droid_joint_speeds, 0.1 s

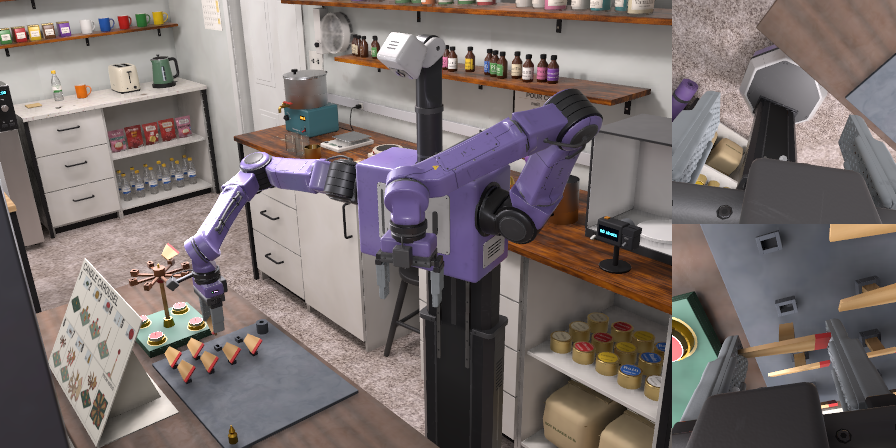R joints 118 90 44 111 -71 -87 -113, 407 -444 93, 0 0 -100, 34 94 0, 63. L joints 166 28 29 114 -9 -84 77, 423 183 358, 0 0 -100, 25 -97 0, 94. Torso joints 833. Base. Camera 1396 832 987, -71 -60 -38, -62 78 -7

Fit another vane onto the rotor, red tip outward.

[0.14, 0.13, 0.14, 0.03, 0.19, -0.37, 0.80, 0.45, 0.01, 0.00, 0.00, 0.01, 0.00, 0.00, 0.00, 0.00, 0.000, 0.000, 0.000, 0.00]
